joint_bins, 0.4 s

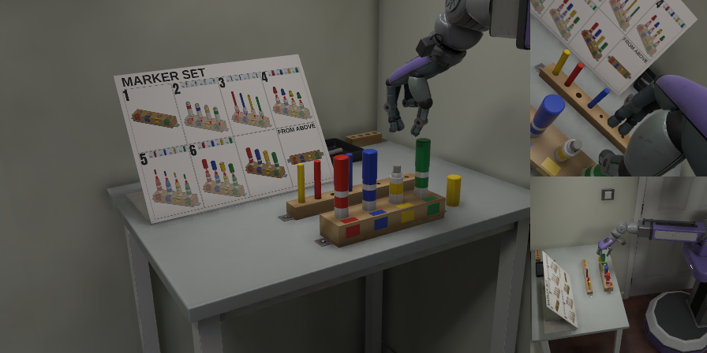R joints 13 89 52 16 -55 -28, 675 -88 177, 0 0 -100, 99 17 0, 27, tips 15 27 122, 24 69 123, 6 69 123, -8 31 78, -18 32 70. Torso joints 651. Base. Camera -82 510 425, 87 -37 -33, -41 -91 -5

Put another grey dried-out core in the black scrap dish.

123 128 125 125 130 133 74 128 128 128 128 128 128 128 128 128 128 128 128 128 128 128 128 128 128 128
